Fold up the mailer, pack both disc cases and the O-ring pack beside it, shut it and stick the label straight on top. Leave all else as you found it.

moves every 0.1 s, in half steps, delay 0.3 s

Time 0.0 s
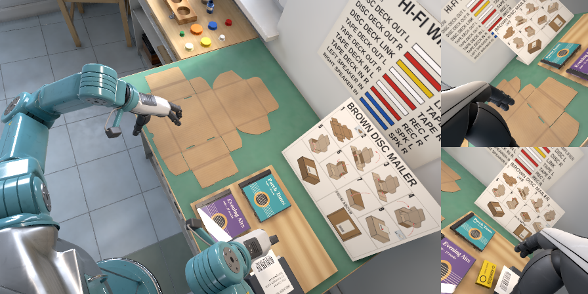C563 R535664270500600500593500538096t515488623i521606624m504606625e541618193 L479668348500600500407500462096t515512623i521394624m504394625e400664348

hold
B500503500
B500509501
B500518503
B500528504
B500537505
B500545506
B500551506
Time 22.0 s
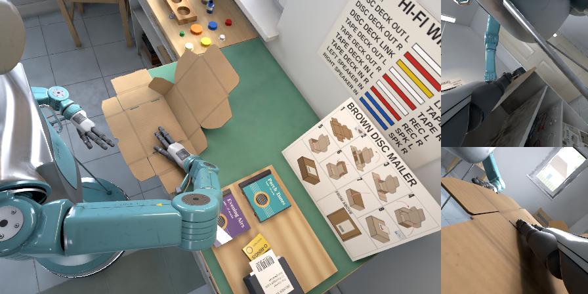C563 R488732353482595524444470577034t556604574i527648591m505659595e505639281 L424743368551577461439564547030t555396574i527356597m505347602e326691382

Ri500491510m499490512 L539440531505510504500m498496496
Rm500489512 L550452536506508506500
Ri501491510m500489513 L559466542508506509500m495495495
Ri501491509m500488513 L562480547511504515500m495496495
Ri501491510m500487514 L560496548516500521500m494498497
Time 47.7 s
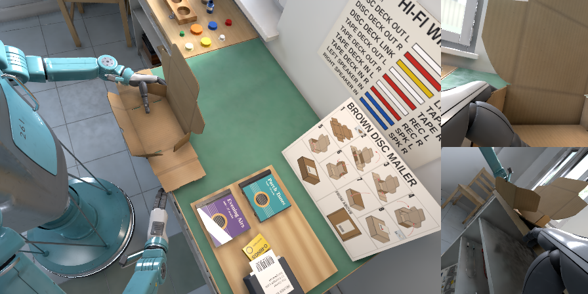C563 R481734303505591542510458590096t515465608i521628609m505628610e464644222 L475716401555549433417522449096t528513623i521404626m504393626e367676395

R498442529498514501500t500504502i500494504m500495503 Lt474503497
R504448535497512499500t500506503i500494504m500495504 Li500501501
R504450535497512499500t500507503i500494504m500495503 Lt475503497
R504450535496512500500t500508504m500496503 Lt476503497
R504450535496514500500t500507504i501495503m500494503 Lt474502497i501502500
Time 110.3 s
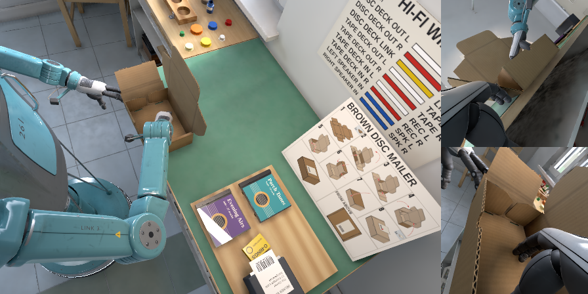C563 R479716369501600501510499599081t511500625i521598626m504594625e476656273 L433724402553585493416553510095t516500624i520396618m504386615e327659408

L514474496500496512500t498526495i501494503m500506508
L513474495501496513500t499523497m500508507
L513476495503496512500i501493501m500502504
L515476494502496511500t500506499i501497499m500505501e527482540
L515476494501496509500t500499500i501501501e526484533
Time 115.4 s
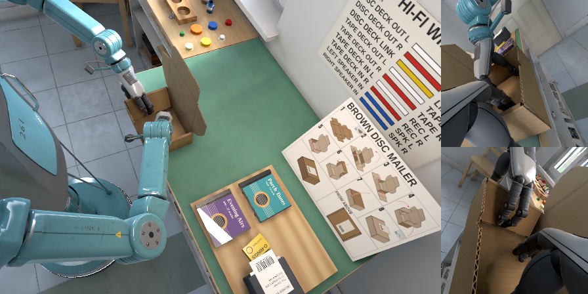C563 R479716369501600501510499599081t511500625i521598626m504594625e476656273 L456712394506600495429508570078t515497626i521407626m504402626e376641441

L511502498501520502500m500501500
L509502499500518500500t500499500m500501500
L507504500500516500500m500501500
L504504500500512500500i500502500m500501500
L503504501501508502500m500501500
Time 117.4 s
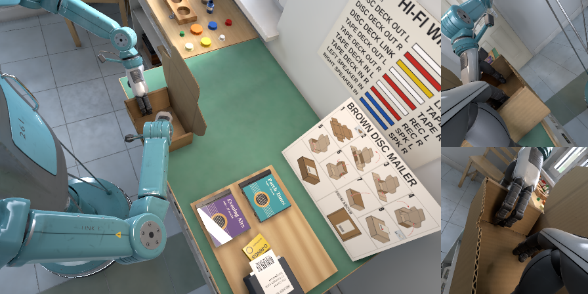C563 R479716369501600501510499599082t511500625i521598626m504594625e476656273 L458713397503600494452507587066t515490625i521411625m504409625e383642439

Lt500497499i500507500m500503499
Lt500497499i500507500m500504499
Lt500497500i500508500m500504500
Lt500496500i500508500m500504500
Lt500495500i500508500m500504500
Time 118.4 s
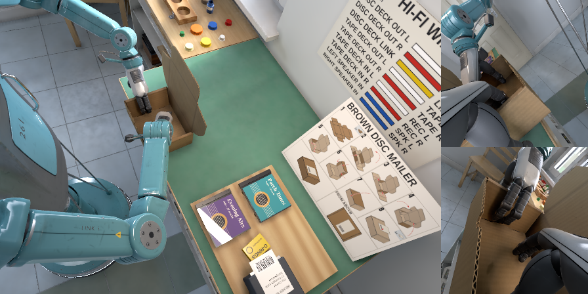C563 R479716369501600501510499599081t511500625i521598626m504594625e476656273 L458713397503600494452507587044t516479624i521421626m504420625e383642439

Lt500493498i500513498m500506499
Lt501493499i500513498m500506499
Lt501494499i500513498m500506499
Lt501494499i500514497m500507499
Lt500494499i500515497m500507499
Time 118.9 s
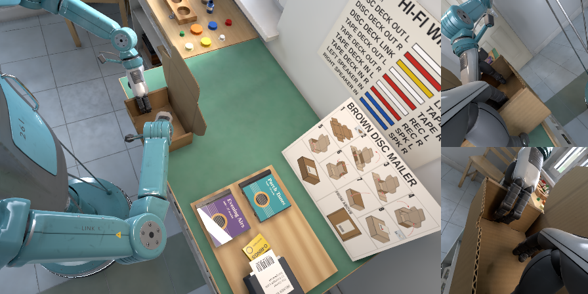C563 R479716369501600501510499599081t511500625i521598626m504594625e476656273 L458713396503600494452507587029t516468622i521425625m504424625e383642439

Lt500494499i499516497m500508499
Lt500493498i499517496m500508498
Lt501492497i499517496m500508498
Lt501491497i500517496m500508498
Lt501490497i500518496
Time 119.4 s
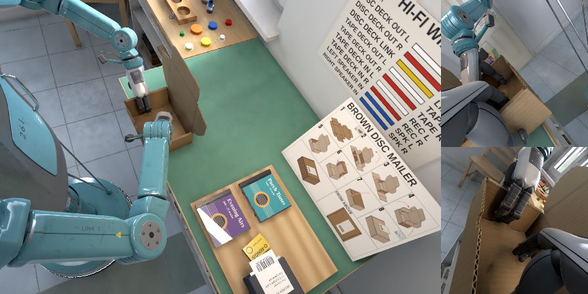C563 R479716369501600501510499599081t511500625i521598626m504595625e476656273 L458713396503600493452507587021t516463622i521428625m504427625e383642439

Lt501489496i499518495m500509498
Li499519495
Lt501488495m500509497
Lt501487494i499519494
Lt502484494i499521494m500510497
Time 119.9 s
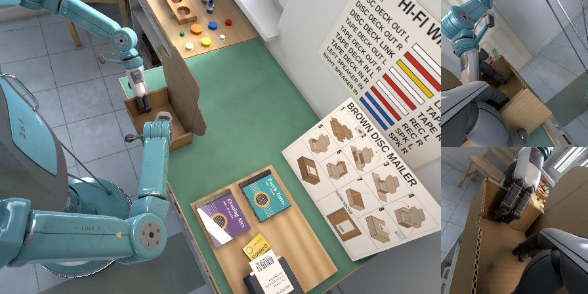C563 R479716369501600501510499599081t511500625i521598626m504594625e476656273 L458713396504600493452507587020t516463622i521428626m504428625e383642439

Lt502483494i499521494
Lt502483493i500520494m501509498
Lt502482492i500519494m501508498
Lt502482491i500517494m500507498
Lt502481491i499518493m500507498
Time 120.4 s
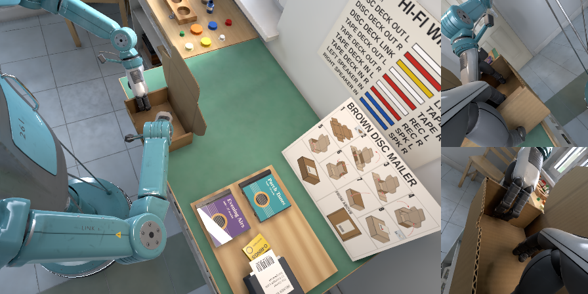C563 R479716369501600501510499599082t511500625i521598626m504594625e476656273 L457714397503600494452507587005t516458620i520439624m504437623e383642439

Lt502479490i499519493m500507498
Lt503477489i499520492m500508498
Lt503476487i499521491m500509497
L503500501502500499500i498523491m500510497
L500502500502500496500t502478489i497520492m501508497
L499504498505502493500t500483493i494516494m500506498
L496506498507502492500t498486495i491513495m500503499
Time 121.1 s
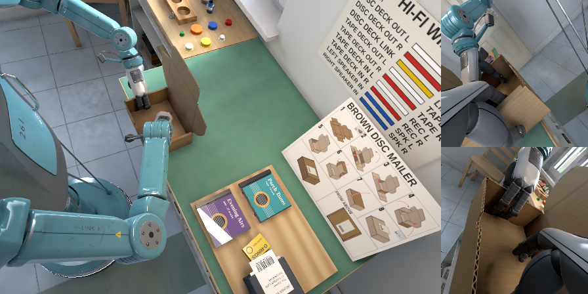C563 R479716369501600501510499599082t511500625i521598626m504594625e476656273 L458713397503600494452507587003t517457621i523439625m504438624e383642439

R496522489 L499506498506500490500t499489496i495511496m500503499e491494505
R497504488 L502506499506500490500t500491497i498510497m501502499
R498478492t503500500i500496500m500501501 L503508501506500490500t501492497i499508497
R502440499t501506500i500494500m500497500e524476493 L502508499506500490500t501493498i500507498m500501500
R505414509503496501500t501511501i500489500m500496500 L499508498506500490500t501494498
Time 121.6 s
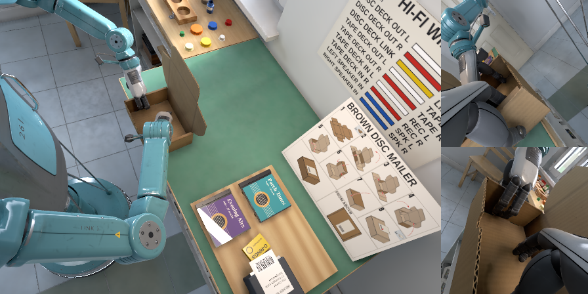C563 R479716368501600500510499599083t512499625i521598626m504595625e476656273 L457713397510599498452507587004t516459622i521440625m504439625e381641440

R501416522507484500500t501510501m500496500 Li500506498
R497442527507480500500t500498499i500502499 Li499506498
R498474517t500497499i500503500
R500496504t500495499i500505500
Ri500502500
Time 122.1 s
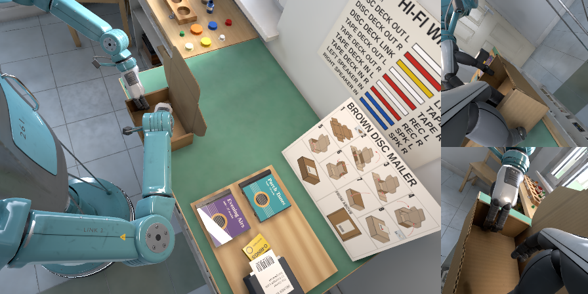C563 R479701369500600502506498600070t515506626i521587626m504594625e482650272 L458713397518598502453507588006t516460622i521440625m504439625e378641441

L500500500
hold
R500500500
hold
hold
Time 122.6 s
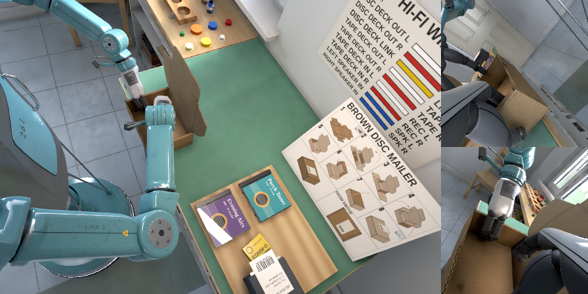C563 R479698372500600504501496600076t515502625i521592626m504593625e483649274 L458713397518598502453507588006t516460622i521440625m504438625e378641441

R495470524507482500500t500502500i500496500m500496500 L499506498
R488444551514464501500t500503500m500495500 L499510498
R484448572512462497500i500496500m500495500 L499510498
R480472581506470494500t500503500i500496500m500495500
R474494591498478489500t500503500i500496500m500495500
R472510597495484487500i500496500m500496500
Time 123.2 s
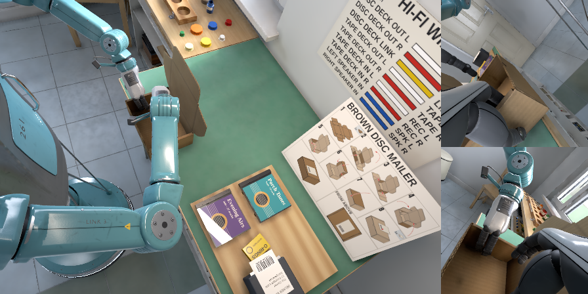C563 R476689381499599511482489598070t516504625i521589626m504588625e485644281 L458714396518598502453507588006t515460622i521440625m504439625e378641441

R469520594494488490500t500503500i500497500m500497500
R467526583496494493500t500503500e461480592 Lt503492497i500505499m500502499
R473530562500498496500e469480566
R483528539501500497500t500503500i500499500e478486542
R492518518t500502500i500498500m500499500e489492520
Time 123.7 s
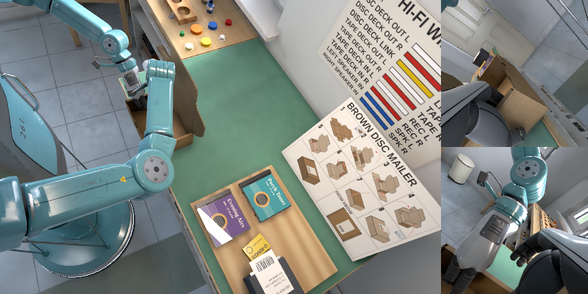C563 R470691402505600508467494594061t516507625i521584626m504583625e479641303 L458714396518598502453507588006t515460622i521440625m504439625e378641440

Rt499500500i500499500m500500499 Lt502493498
Rt500501500i500499500m500499500
Rt500506500i500496500m500498500
R502502499t500500499i500499500m500500501
R500506500t500500499i500501500m500501500
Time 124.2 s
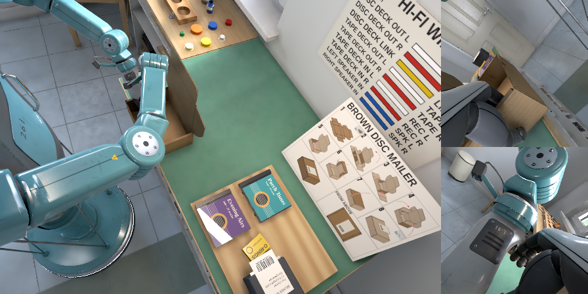C563 R466696410507599508467495594058t515510625i521582626m504582625e474637314 L458714397519598502453507588005t516460622i521440625m504439625e378641441

R500512500t500498500
R500514500i500502500e499496503 Lt503492497
R500514500e502492503
R503512501e499496503
R503518498t500501500e496504500
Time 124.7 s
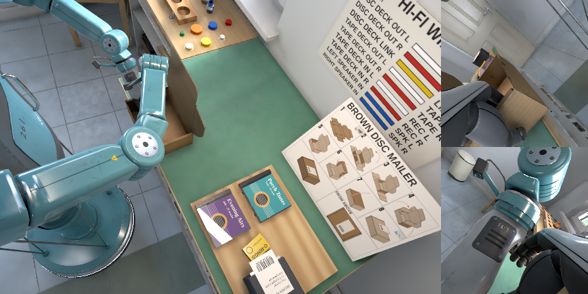C563 R466697410507599508467495594056t515511624i521582626m504582625e473638314 L458714396519598502453507588006t516460622i521440625m504439625e378641441

R503520498
hold
Rt499503500
hold
hold
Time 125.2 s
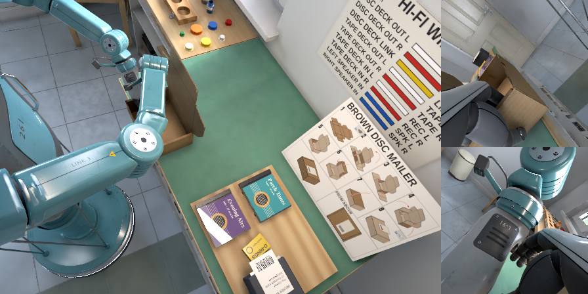C563 R466698410507600507467496594058t515509624i521582626m504583625e473636315 L458714397519598502452507588005t516460622i521440625m504439625e379641440

R503492494t499504500 L499504498t504485494i499509497m500503499
R505468485503502501500t499502500i500502500m500502500 L500502496t503485494
R514454460506510503500t500499500 Lt501495498i500503499m500501499
R521458428506518506500t500497500i500502500m500502500 L500500496t500501500i501500500m500499500
R525476407508526509500t500495500i500504500m500504500 L501498495t500502500i500499500m500499500
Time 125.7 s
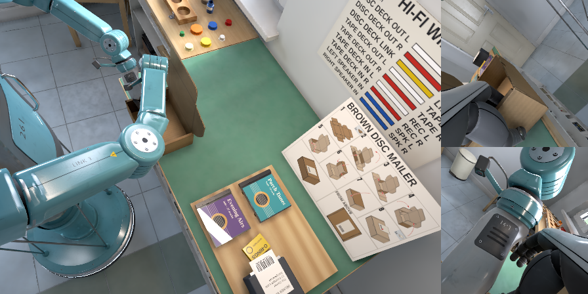C563 R467695409507600507468496595056t515512624i521583626m504583625e475635313 L458714396518598502453507588005t516459622i520440625m504439625e379641440

R527492399508534509500t500497500i500502500m500502500 Lt500503500i500498500m500498500
R526502397506540510500t501494500i500505500m500505500 L502498499t500503500i500498500m500497500
R523506404506544510500t501497500i500502500m500502500 L500494500i500498500m500498500
R514514432504552507500t500493500i500506500m500506500 L497470499t500503501i500497500
R508522461502560503500t500498500i500502500m500502500 L495442499t500506501m500499500
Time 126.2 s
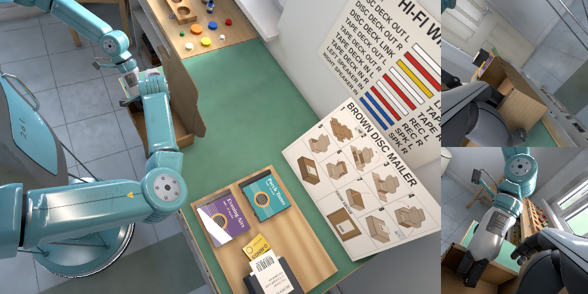C563 R473690388503599512490489599064t515508624i521587626m504587625e486637291 L458714395518598502453507588010t516462622i521437626m504437625e379641440

R504526479501566502500t500493500i500507500m500507500 L493418500t500508502i500497500m500498500
R504528484500568500500t500497500i500502500m500502500e455556510 L491408505499498498500t500507501
R502530487499568498500t500492500i500507500m500507500e452552525 L494414526496488500500t500509501i500495500m500494500
R504536491499568498500t500497500i500502500m500503500e448548534 L498428549494478501500t500504501i500498500m500498501
R504544495499566498500t500493500i500507500m500508500e444544539 L500436564492474502500t500508501i500494500m500494501
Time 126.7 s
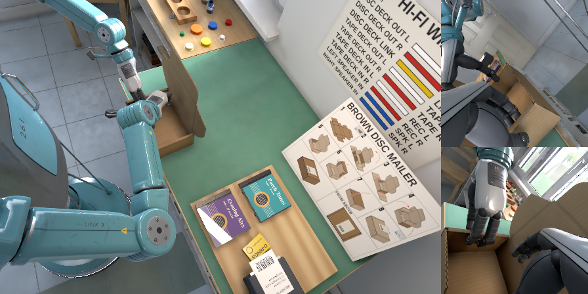C563 R476694374505599513541486590078t515500624i521594626m504594625e481650274 L457700395519598502452507588021t515469623i521434626m504434625e377637443

R503550498499560498500t500497500i500503500m500503500e444538544 L500438569491472501500t500503500i500498500m500498500
R500546500500544500500t500493499i500507499m500508500e457528534 L500440569491470501500t500507500i500493500m500493500
R500538500500524500500t500498500i500502500m500503500 L502442568492470502500t500501500i500499500m500499500
R500532500t500493497i500506497m500508498 L502442568492472502500t500506500i500495500m500495500
R498528501499502498500t500497499i500503499m500503499 L502442568492472502500t500502500i500499500m500499500
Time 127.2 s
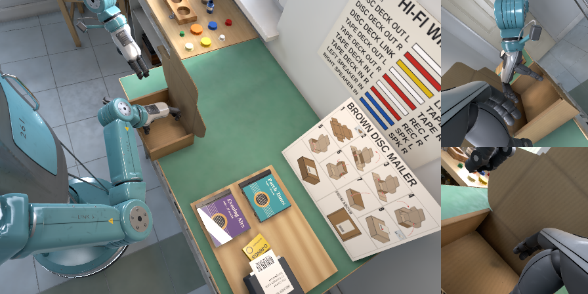C563 R478706372512599507585486550096t515491624i521602625m504602625e466664284 L457679411518598500433512573036t515479624i521427626m504427626e366624449

R498522501t500492496i500508496m500507497 L500442569492470502500t500507500i500493500m500493500
R500516500t500496498i500504498m500504498 L501440571493470500500t500501500i500499500m500499500
R502512499t500492495i500508494m500508495 L501440571493470500500t500506500i500494500m500494500
R500508500t497493496i500509494m500508496 L500442569492470502500t500502500i500499500m500499500
Rm500506496 L502440568492472502500t500507500i500493500m500493500
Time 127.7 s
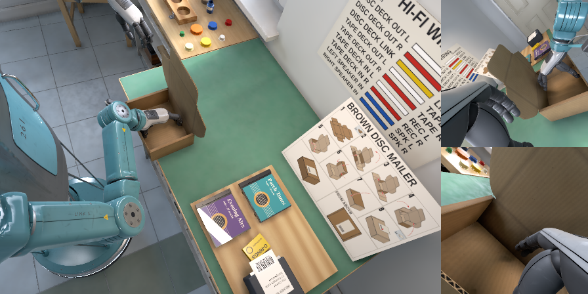C563 R478713372513599506587486547096t515484621i521608623m504611623e463665285 L457664430517598497416516551049t515485625i521421626m504421626e359617450

R505500497500496500500t497495497 L502446564494474501500t500511500i500490500m500490500
R534500483500480500500t499494496m501505497 L500466539496482500500t500513500i500487500m500487500
R565500469500462500500t501493496m501507497 L499488514
R584500461501452502500t504492496e571452422
R585500460501450502500t505492496m500508497e569440428
